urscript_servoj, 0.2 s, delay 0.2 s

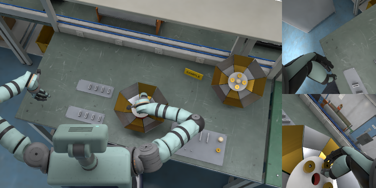R joints 49 60 -71 119 50 -85 114, 440 -209 111, 0 3 -100, 99 -16 -1, 17, tips 13 23 105, 21 53 106, 5 54 104. L joints 96 80 -111 104 -97 78 -70, 428 321 217, -1 -59 -80, 15 -80 59, 16, tips 13 -25 105, 20 -54 105, 6 -54 106. Torso joints 335. Base. Camera -234 -222 1718, 41 1 -91, 0 -100 -1
servoj([0.8507, 1.0544, -1.2346, 2.0699, 0.8725, -1.4789, 1.9910]) # right
rq_move(200) # right
set_thumb([0.013, 0.023, 0.105]) # right
set_index([0.021, 0.053, 0.106]) # right
set_middle([0.005, 0.054, 0.104]) # right
servoj([1.6765, 1.3925, -1.9339, 1.8174, -1.6934, 1.3675, -1.2289]) # left
rq_move(203) # left
set_thumb([0.013, -0.025, 0.105]) # left
set_index([0.020, -0.054, 0.105]) # left
set_middle([0.006, -0.054, 0.106]) # left
set_torso([0.335])
set_base([0.000, 0.000, 0.0000])

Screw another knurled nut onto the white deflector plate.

servoj([0.8273, 0.7702, -1.1036, 1.9148, 1.3429, -2.3600, 2.9555]) # right
rq_move(247) # right
set_thumb([0.015, 0.035, 0.101]) # right
set_index([0.019, 0.046, 0.104]) # right
set_middle([0.005, 0.051, 0.103]) # right
servoj([1.6755, 1.3906, -1.9339, 1.8169, -1.6935, 1.3665, -1.2272]) # left
rq_move(202) # left
set_index([0.020, -0.053, 0.105]) # left
